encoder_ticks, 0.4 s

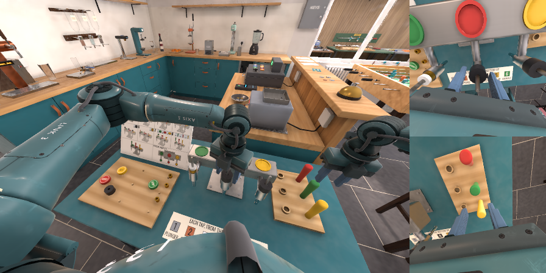R joints 111 63 -123 104 -84 74 -138, 441 -340 186, 0 0 -100, -10 -100 0, 46. L joints 93 16 -95 104 -88 85 -118, 382 -5 209, 0 -1 -100, -44 -90 1, 50. Torso joints 453. Base. Head 11 40. Camera 113 16 590, 75 15 -64, 19 -98 0
3310,2767,650,3226,1095,2894,483,46,3103,2229,968,3233,1045,3015,705,50,453,0,0,2048,2174,2504

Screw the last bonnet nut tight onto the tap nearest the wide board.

3308,2766,650,3226,1094,2893,484,46,3164,2260,1011,3252,1116,3059,692,50,454,0,0,2048,2173,2504
